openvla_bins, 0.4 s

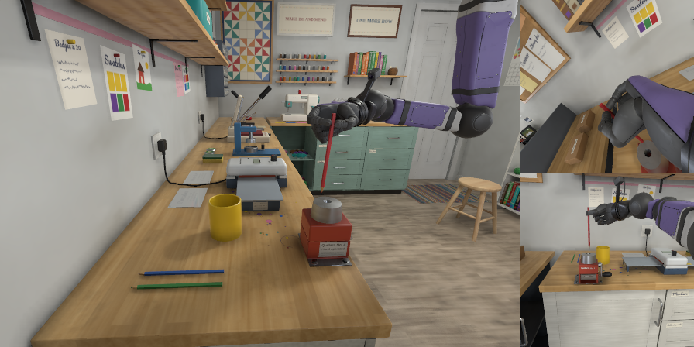R 139 -88 484, -14 52 -84, -99 -5 14, 0, tips 18 38 104, 20 55 103, 7 33 73, -8 28 67, -17 30 59. Base. Camera 353, 1 -95 -33

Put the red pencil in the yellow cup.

58 122 147 134 139 122 0 128 128 128 128 128 128 128 128 128 128 128 128 128 128 128 128 128 128
